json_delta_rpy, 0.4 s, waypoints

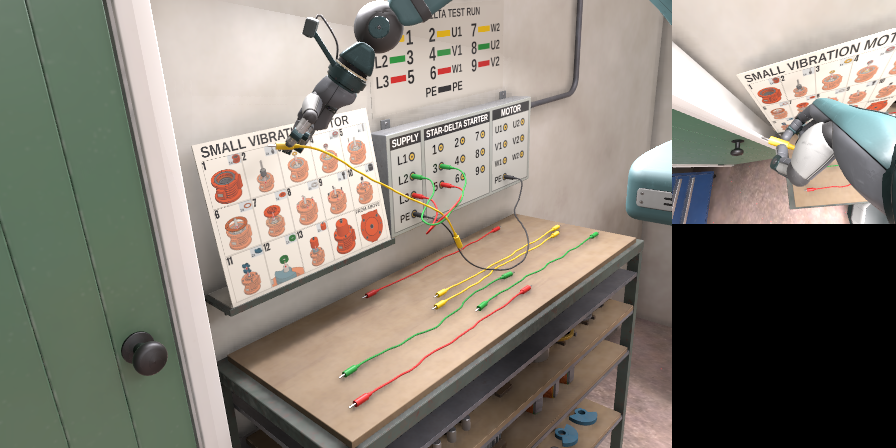R 527 516 1298, -6 79 -61, 81 -32 -50, 1, tips 18 36 106, 18 57 108, 6 45 62. Camera -183 1025 1472, 72 -61 -33, -66 -74 -9

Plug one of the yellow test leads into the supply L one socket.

{"arm": {"position": {"x": -0.7, "y": 9.9, "z": 0.5}, "rotation": {"roll": 0.0, "pitch": 0.1, "yaw": 0.8}, "grip": 0.00, "thumb": {"thumb_x": 1.0, "thumb_y": 5.1, "thumb_z": -2.2}, "index": {"index_x": 1.0, "index_y": -5.3, "index_z": -3.1}, "middle": {"middle_x": 0.0, "middle_y": 0.0, "middle_z": 0.1}}}
